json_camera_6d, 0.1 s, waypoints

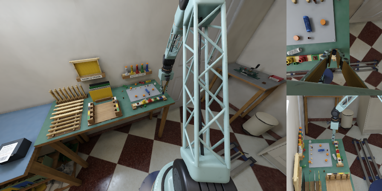R 211 -46 1017, 1 74 67, 99 -12 11, 17. Camera 710, 0 -75 -66
{"arm": {"position": [0.211, -0.046, 1.017], "rotation": [-0.162, -0.664, 0.730, 0.987, -0.116, 0.113], "gripper": 0.017}}

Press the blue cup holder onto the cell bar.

{"arm": {"position": [0.188, -0.026, 0.983], "rotation": [-0.057, -0.653, 0.755, 0.998, -0.039, 0.042], "gripper": 0.008}}
